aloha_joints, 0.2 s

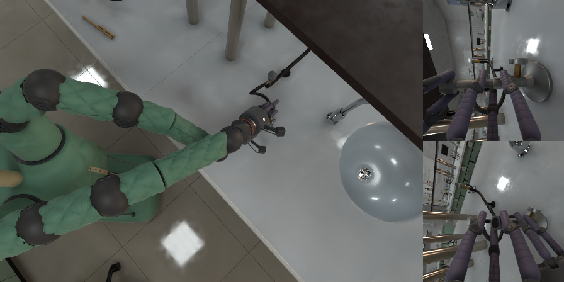R joints -24 91 -12 42 33 13 153, 822 289 999, 63 62 -47, 43 -78 -45, 30. L joints 2 61 39 36 44 -62 77, 825 286 914, 76 63 -14, 24 -47 -85, 29. Torso joints 243. Camera 616 -19 1826, 0 21 -98, 100 4 1
[0.036, 1.069, 0.688, 0.627, 0.771, -1.076, 1.345, 0.29, -0.425, 1.586, -0.215, 0.725, 0.578, 0.223, 2.667, 0.30, 0.243]

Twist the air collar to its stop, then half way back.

[-0.014, 1.283, 0.509, 0.479, 0.999, -1.183, 1.171, 0.20, -0.426, 1.591, -0.214, 0.722, 0.577, 0.232, 2.663, 0.20, 0.243]
